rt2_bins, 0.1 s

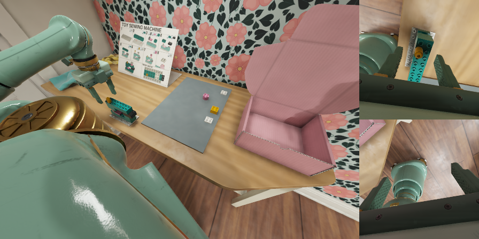R 457 -227 229, 0 0 -100, 0 -100 0, 110. L 196 558 116, 0 0 -100, 94 34 0, 58. Base. Head 49 49. Camera 159 59 423, 43 50 -75, 75 -66 0

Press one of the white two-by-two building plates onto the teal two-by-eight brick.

0 128 128 128 128 128 128 0 135 119 137 128 128 127 120 128 128 128 128 128
